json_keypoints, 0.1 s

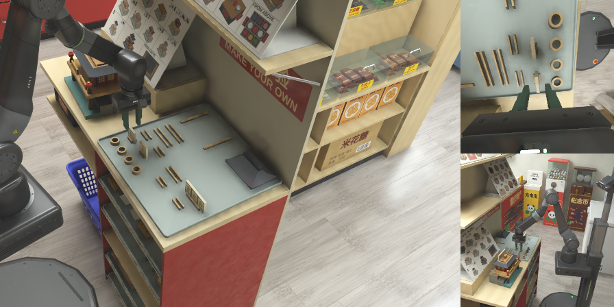R 503 -10 85, 0 0 -100, -98 19 0, 32. Base. Camera -240 -1009 1179, 57 44 -69, 70 -70 12
{"arm": {"points": [503.7, -9.7, 205.1, 528.8, -14.9, 85.0, 477.9, -5.1, 85.1]}, "base": [0.0, 0.0, 0.000]}

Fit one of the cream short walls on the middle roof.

{"arm": {"points": [503.7, -9.6, 200.7, 528.6, -14.7, 80.6, 477.8, -5.1, 80.8]}}
